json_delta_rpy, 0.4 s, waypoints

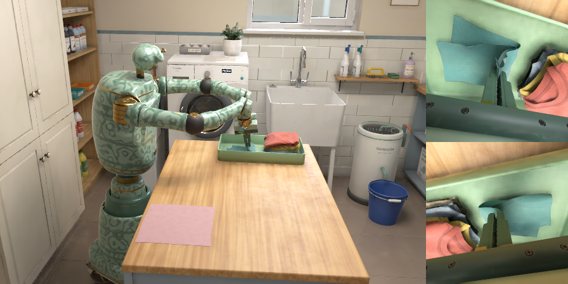R 632 -46 74, 14 21 -97, -99 1 -15, 3. L 631 37 76, 15 -18 -97, 99 2 15, 3. Base. Camera 598 -1864 778, -7 93 -36, 100 8 1

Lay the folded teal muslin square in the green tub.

{"right": {"position": {"x": -25.1, "y": 1.3, "z": -22.7}, "rotation": {"roll": 0.1, "pitch": 4.4, "yaw": 0.6}, "grip": 0.02}, "left": {"position": {"x": -24.9, "y": 1.0, "z": -22.1}, "rotation": {"roll": 0.0, "pitch": 4.4, "yaw": -0.5}, "grip": 0.00}, "base": {"forward": 0.2, "left": 0.0, "turn_left": 0.0}}
